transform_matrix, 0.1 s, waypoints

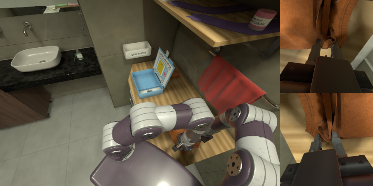R 425 -146 881, -1 0 -100, 50 87 -1, 30. L 312 -71 879, 0 0 -100, -58 -82 0, 30. Base. Head 35 52. Camera 4 42 1696, 50 35 -79, 57 -82 0
right matrix: -0.868 0.497 -0.007 0.425 0.497 0.868 -0.003 -0.146 0.004 -0.006 -1.000 0.881; gripper: 0.030
left matrix: 0.817 -0.577 0.003 0.312 -0.577 -0.817 -0.005 -0.071 0.005 0.002 -1.000 0.879; gripper: 0.030
base: 0.000 0.000 0.000
head: 0.610 0.909

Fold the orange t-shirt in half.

right matrix: -0.869 0.494 -0.009 0.417 0.494 0.869 -0.001 -0.158 0.007 -0.005 -1.000 0.886
left matrix: 0.817 -0.576 0.003 0.302 -0.576 -0.817 0.000 -0.085 0.003 -0.002 -1.000 0.884
base: -0.001 -0.001 0.000
head: 0.601 0.907
